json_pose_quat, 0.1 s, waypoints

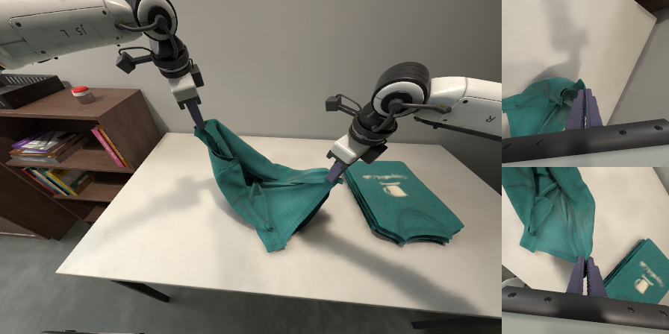R 486 -202 226, 22 -1 -97, 62 -77 15, 7. L 586 189 317, 32 0 -95, 84 45 28, 4. Base. Camera 152 6 572, 71 5 -70, 7 -100 0
{"right": {"position": [0.486, -0.202, 0.226], "rotation": [0.045, 0.936, 0.335, 0.103], "gripper": 0.007}, "left": {"position": [0.586, 0.189, 0.317], "rotation": [0.140, 0.515, 0.841, 0.083], "gripper": 0.004}, "base": [0.000, 0.000, 0.000]}

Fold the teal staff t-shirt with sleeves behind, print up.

{"right": {"position": [0.515, -0.231, 0.286], "rotation": [0.079, 0.892, 0.424, 0.133], "gripper": 0.008}, "left": {"position": [0.595, 0.234, 0.349], "rotation": [0.155, 0.560, 0.807, 0.110], "gripper": 0.001}}
